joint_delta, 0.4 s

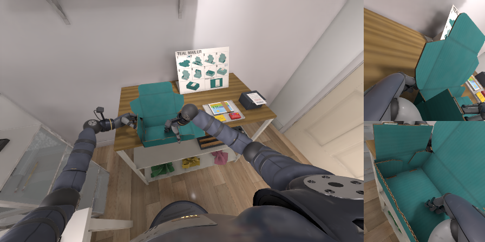R joints 35 25 -45 101 44 -79 25, 497 -57 851, -26 10 -96, 86 47 -19, 96, tips 15 -9 122, 21 106 124, 4 106 125, -13 107 121, -28 104 102. L joints 33 21 -19 64 91 -66 11, 605 103 892, -31 -89 -34, -95 25 20, 96, tips 16 10 124, 21 -105 125, 4 -107 125, -12 -107 121, -28 -104 102. Torso joints 716. Base. Head -14 50. Camera 121 -18 1424, 63 -16 -76, -24 -97 0

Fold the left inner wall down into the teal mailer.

R498485493478492483528499t499501501i500500500m500508500r500500500l500500500 L483550468622443482678500t502501500i501498499r500499500 T499 B500500500
